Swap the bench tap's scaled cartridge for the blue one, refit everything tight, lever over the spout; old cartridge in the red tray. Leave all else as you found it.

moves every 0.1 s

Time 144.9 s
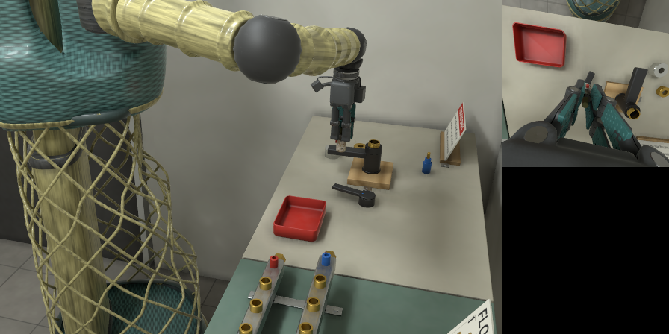C528 R563658600501600500542500591013e510571495

R463514460500506501500e458507465
R463515460500505501500
R463519461499505500500
R464522463499505500500
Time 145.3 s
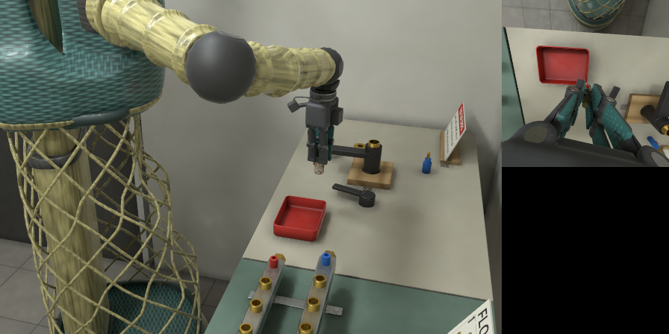C528 R545666580501600500551500586013e491574480

R468527466500505501500
R473530470500504501500
R481528481500503500500
R490522491
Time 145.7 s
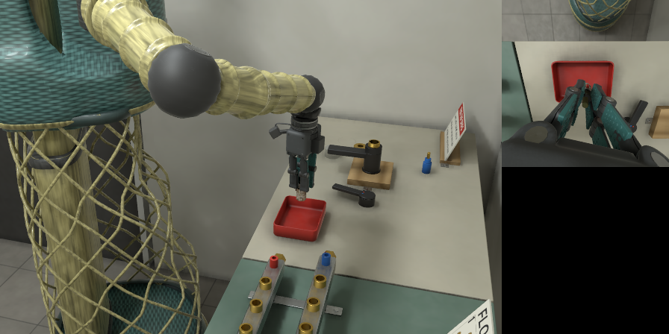C528 R535678569500600501555499583013e477577472

R497512497
hold
hold
hold
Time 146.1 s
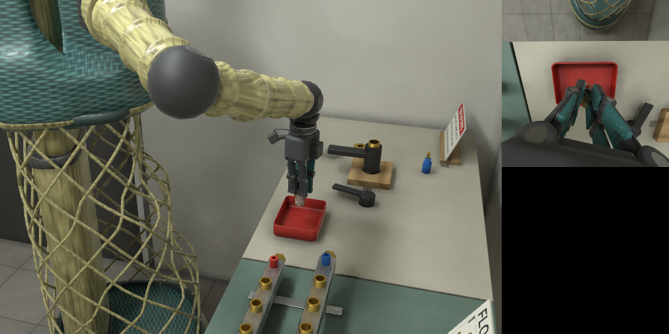C528 R535680568500600500555500583013e477578472

R500510501500501500500
R500521501e507507504
R500526501e507510504
R500524501
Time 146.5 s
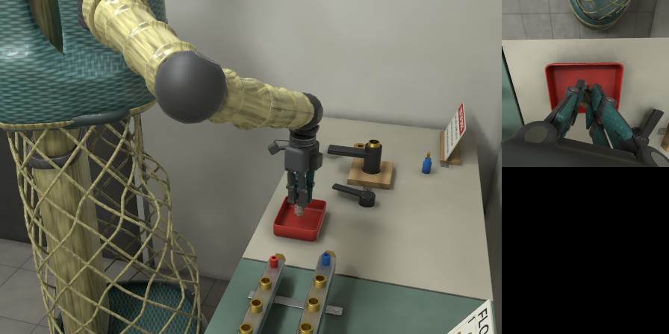C528 R535689569500600500556500583013e479580474

R499519500
R499513500
R500507501
R500502501
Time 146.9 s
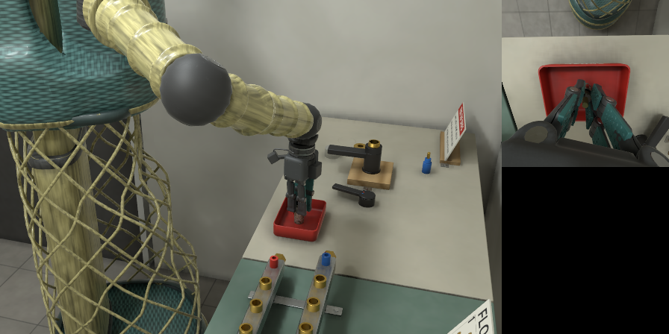C528 R535694569500600500556500583014e481582475

hold
hold
R500500500500500500540
R500500501500500500540
R500500501500500500540
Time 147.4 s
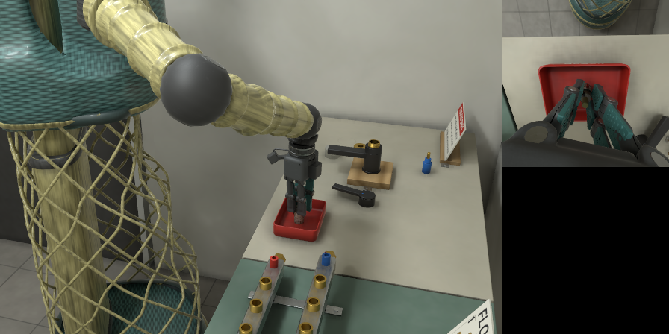C528 R535694569500600500556500583025e481582475

R500498501500500500540
R499490500500500500522
R500480501
R503469503500501500500
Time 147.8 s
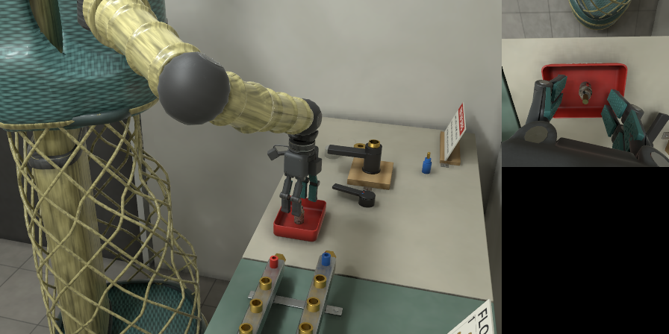C528 R535690569500600500556500583072e480581474

R508463507500502500500
R520464515500504500500
R530469523500506501500e527494514
R538475528500507501500e536495520
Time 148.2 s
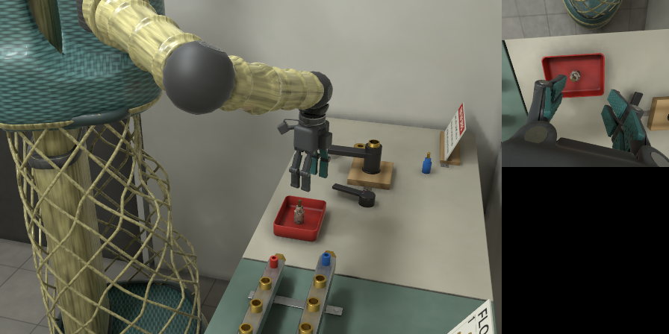C528 R541676573501600501560499580072e485577476

R540480530500507500500e539495524
R541484531499507500500e541496527
R541487531500508500500e539498529
R542491532500508500500e538499530
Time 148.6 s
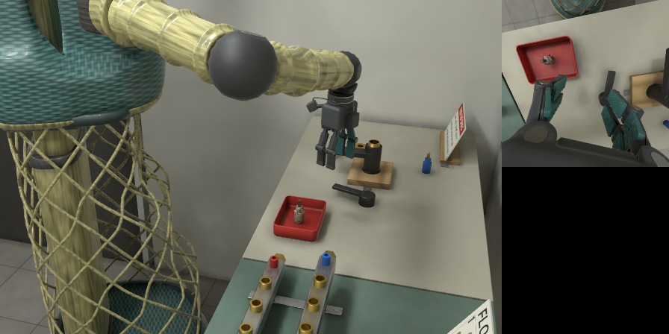C528 R561668587499600500569500572072e502575488

R543492532500508499500
R543494532500509499500
R542495532500509499500
R542497532500509499500
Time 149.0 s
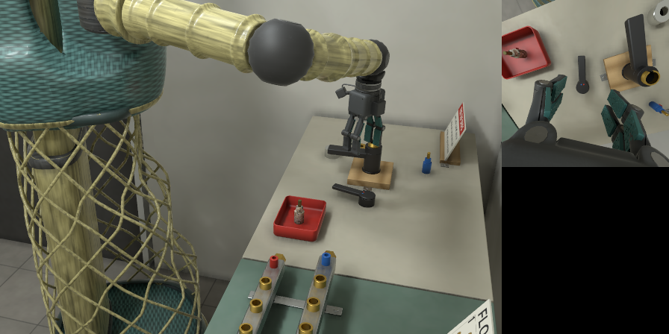C528 R579665601499600500578501562072e518574502

R543498532500509499500e529503536
R543500532500509499500e528507537
R542502531500509499500
R543503531500509499500
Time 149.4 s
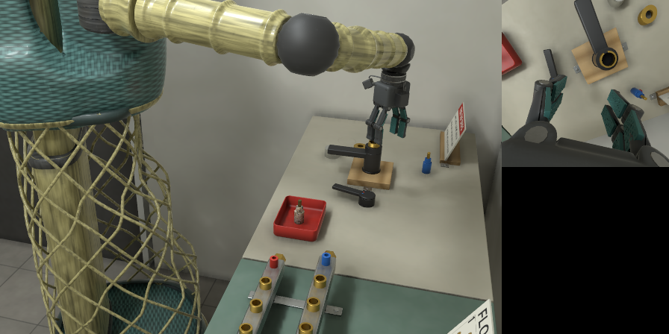C528 R598665615499600500586501551072e531576519

R543505531500509499500
R542508531500508499500
R542510531500507499500
R541513530500507499500e519515547
